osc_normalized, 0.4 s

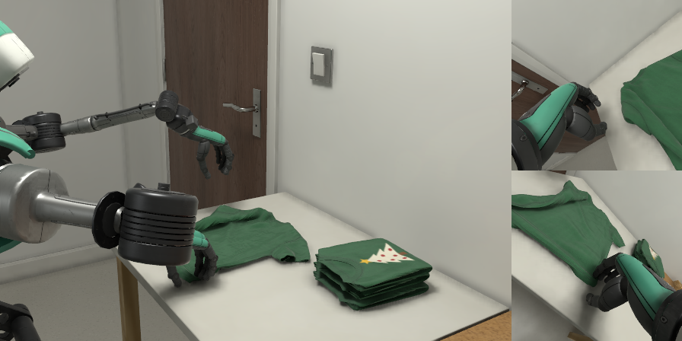R 440 -121 17, 7 -2 -100, 99 15 6, 37, tips 15 21 124, 21 73 126, 4 72 125, -13 73 122, -27 75 109. L 670 181 120, 10 -1 -100, -99 5 -10, 35, tips 15 -23 124, 21 -72 125, 4 -73 125, -12 -72 122, -28 -75 109. Base. Camera -24 -1119 593, 51 81 -30, 85 -53 1

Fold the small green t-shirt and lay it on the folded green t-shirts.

[0.000, 0.000, 0.000, 0.000, 0.000, 0.000, 0.21, 0.000, 0.000, 0.000, 0.000, 0.000, 0.000, 0.000, 0.000, 0.000, 0.000, 0.000, 0.000, 0.000, 0.000, 0.000, 0.022, -0.156, -0.141, 0.001, 0.030, 0.061, 0.29, -0.002, 0.041, 0.008, 0.003, -0.008, 0.003, 0.000, 0.000, 0.000, 0.000, 0.000, 0.000, 0.000, 0.000, 0.000, 0.000, 0.000, 0.000]
